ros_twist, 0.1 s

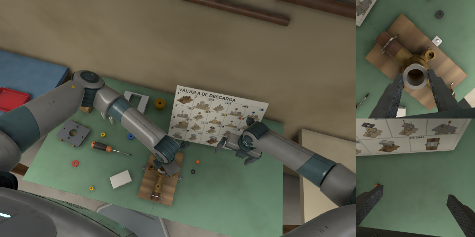R 534 -338 149, 0 0 -100, 0 -100 0, 128. L 378 -76 115, 0 1 -100, -53 -85 0, 49. Base. Camera 165 -131 1037, 45 8 -89, 36 -93 10

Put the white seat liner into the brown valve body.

right_twist: {linear: {x: 0.000, y: 0.000, z: 0.000}, angular: {x: 0.00, y: 0.00, z: 0.00}}
right_gripper: {position: 0.128}
left_twist: {linear: {x: 0.000, y: 0.001, z: -0.010}, angular: {x: -0.08, y: 0.00, z: -0.09}}
left_gripper: {position: 0.039}
cmd_vel: {linear: {x: 0.000, y: 0.000}, angular: {z: 0.00}}
